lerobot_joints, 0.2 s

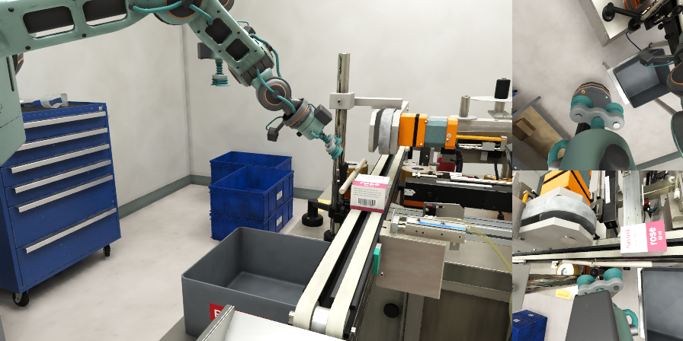R joints 109 -2 40 65 48 12 19, 775 -115 315, 73 -20 -65, -47 -85 -26, 40. L joints 144 -5 29 88 23 -56 7, 562 67 450, 0 0 -100, 0 -100 0, 40. Torso joints 702. Camera 307 -840 499, 34 90 -27, 93 -36 -1
{"right_j1.pos": 109.4, "right_j2.pos": -2.4, "right_j3.pos": 40.3, "right_j4.pos": 65.3, "right_j5.pos": 47.8, "right_j6.pos": 11.9, "right_j7.pos": 18.8, "right_grip.pos": 100, "left_j1.pos": 144.0, "left_j2.pos": -4.9, "left_j3.pos": 28.9, "left_j4.pos": 88.1, "left_j5.pos": 23.3, "left_j6.pos": -55.5, "left_j7.pos": 7.1, "left_grip.pos": 100, "t1.pos": 701.6}

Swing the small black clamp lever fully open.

{"right_j1.pos": 109.2, "right_j2.pos": -2.3, "right_j3.pos": 40.2, "right_j4.pos": 64.9, "right_j5.pos": 47.5, "right_j6.pos": 11.8, "right_j7.pos": 18.6, "right_grip.pos": 100, "left_j1.pos": 144.0, "left_j2.pos": -4.9, "left_j3.pos": 28.9, "left_j4.pos": 88.1, "left_j5.pos": 23.3, "left_j6.pos": -55.5, "left_j7.pos": 7.1, "left_grip.pos": 100, "t1.pos": 701.5}
